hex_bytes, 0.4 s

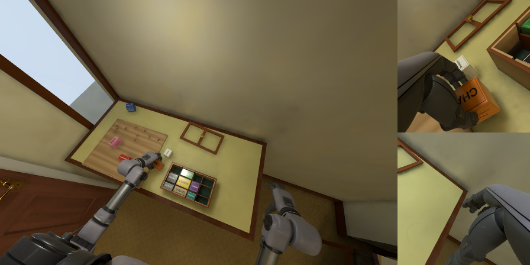R 318 680 23, 0 100 0, 34 0 94, 96, tips 15 -12 123, 26 105 124, 5 106 125, -16 106 122, -40 102 103. L -273 853 232, 0 100 0, -55 0 -83, 49, tips 15 -15 124, 23 -78 125, 5 -79 125, -11 -40 61, -27 -38 55. Base. Camera 1783, 0 88 47, 100 0 0

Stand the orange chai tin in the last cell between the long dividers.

8008008008008008000008008008008008008008008008008008008008008008008B491743380A7F76CDA458008008008008008008008008007FF7F37E07FF7F17DD800800800
